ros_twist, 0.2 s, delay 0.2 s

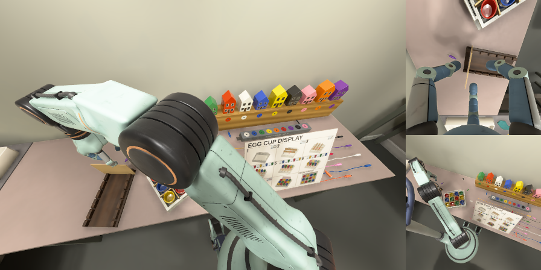R 351 498 222, 0 -1 -100, -86 51 -1, 54, tips 0 -35 146, 31 18 147, -31 18 146. Base. Camera 47 197 685, 59 -11 -80, -18 -98 0

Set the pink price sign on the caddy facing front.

twist: {linear: {x: 0.027, y: 0.114, z: -0.096}, angular: {x: 0.03, y: 0.01, z: 0.57}}
gripper: {position: 0.055}
thumb: {thumb_x: 0.000, thumb_y: 0.000, thumb_z: 0.000}
index: {index_x: 0.000, index_y: 0.000, index_z: 0.000}
middle: {middle_x: 0.000, middle_y: 0.000, middle_z: 0.000}
cmd_vel: {linear: {x: 0.000, y: 0.000}, angular: {z: 0.00}}
